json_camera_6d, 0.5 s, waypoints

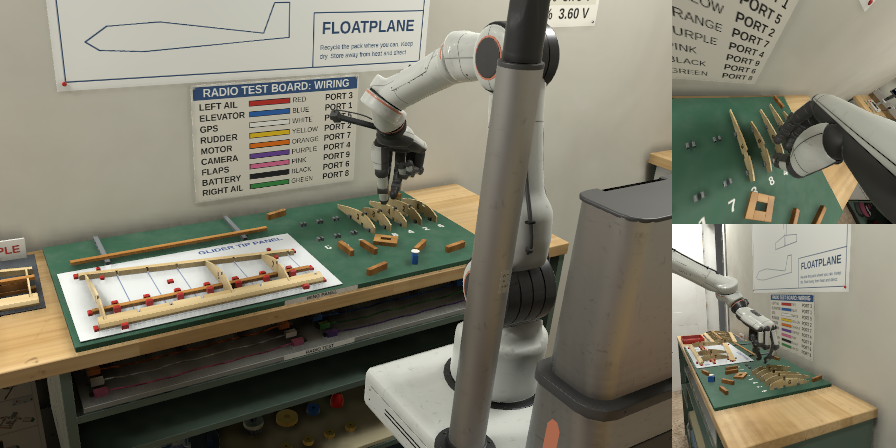R 119 -74 1618, -4 91 42, 35 -38 86, 15, tips 21 48 177, 34 85 178, 8 85 178, -14 57 94, -30 55 85. Camera 669, 4 -92 -40
{"arm": {"position": [0.119, -0.074, 1.618], "rotation": [-0.937, -0.175, 0.303, 0.348, -0.379, 0.857], "gripper": 0.015, "thumb": [0.021, 0.048, 0.177], "index": [0.034, 0.085, 0.178], "middle": [0.008, 0.085, 0.178], "ring": [-0.014, 0.057, 0.094], "little": [-0.030, 0.055, 0.085]}}

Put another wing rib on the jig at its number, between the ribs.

{"arm": {"position": [0.175, -0.094, 1.677], "rotation": [-0.597, -0.330, 0.731, 0.802, -0.234, 0.549], "gripper": 0.016, "thumb": [0.021, 0.048, 0.177], "index": [0.034, 0.085, 0.178], "middle": [0.008, 0.085, 0.178], "ring": [-0.014, 0.057, 0.093], "little": [-0.030, 0.055, 0.085]}}
